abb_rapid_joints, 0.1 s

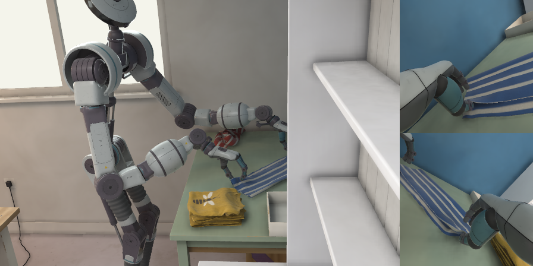R joints 14 12 -36 115 -30 -73 50, 581 -33 830, 31 -6 -95, 93 -17 31, 35, tips 21 30 153, 30 85 154, 6 86 155. L joints 33 25 -10 79 42 -46 -18, 821 314 826, 28 -10 -95, -91 28 -30, 35, tips 22 -30 153, 30 -85 155, 6 -85 155. Torso joints 550. Base. Camera 907 -1690 1685, -26 90 -35, 96 26 -7
T_ROB_R: MoveAbsJ [13.9,12.5,-36.4,114.8,-30.1,-72.7,50.2], vmax, fine, tool0;
T_ROB_R: g_MoveTo 35.0;
T_ROB_R: Set_thumb [21.3,30.1,153.3];
T_ROB_R: Set_index [29.9,85.5,154.4];
T_ROB_R: Set_middle [5.8,85.6,154.5];
T_ROB_L: MoveAbsJ [33.3,24.5,-9.5,79.3,42.0,-45.6,-18.0], vmax, fine, tool0;
T_ROB_L: g_MoveTo 34.5;
T_ROB_L: Set_thumb [21.6,-30.1,153.1];
T_ROB_L: Set_index [29.8,-85.0,154.5];
T_ROB_L: Set_middle [5.9,-84.9,154.7];
Set_torso [549.8];
Set_base [0.0,0.0,0.0];

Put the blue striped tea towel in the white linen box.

T_ROB_R: MoveAbsJ [13.9,12.4,-36.4,115.0,-30.1,-72.8,50.2], vmax, fine, tool0;
T_ROB_R: g_MoveTo 34.0;
T_ROB_R: Set_thumb [21.3,30.2,153.2];
T_ROB_R: Set_index [29.8,85.4,154.3];
T_ROB_R: Set_middle [5.8,85.2,154.5];
T_ROB_L: MoveAbsJ [33.1,24.6,-9.4,79.5,42.1,-45.8,-18.0], vmax, fine, tool0;
T_ROB_L: g_MoveTo 33.9;
T_ROB_L: Set_thumb [21.6,-30.6,153.2];
T_ROB_L: Set_index [29.9,-86.0,154.4];
T_ROB_L: Set_middle [6.0,-85.0,154.7];
